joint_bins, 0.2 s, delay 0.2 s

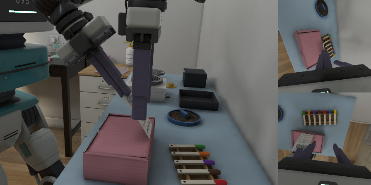R joints 104 18 -100 52 -76 94 17, 603 -171 188, 0 0 -100, 27 -96 0, 77. L joints 107 -9 -104 84 -109 88 20, 522 -78 172, 62 17 -77, 74 20 64, 0. Torso joints 308. Base. Camera 750 -560 344, -35 88 -31, 92 38 5

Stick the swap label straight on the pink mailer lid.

123 132 127 136 126 122 133 27 125 126 125 131 125 128 135 1 128 128 128 128
